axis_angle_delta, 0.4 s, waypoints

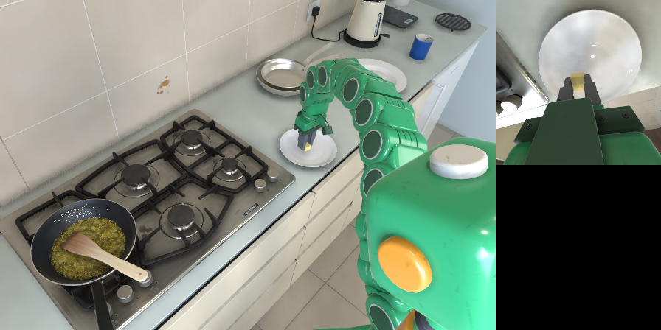R 747 115 949, 1 0 -100, 57 -82 0, 24. Camera -216 387 1866, 68 -6 -73, -3 -100 5

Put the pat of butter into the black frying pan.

position: -0.6 1.0 5.1; rotation: -0.30 0.69 0.66 0.1; gripper: 2.3
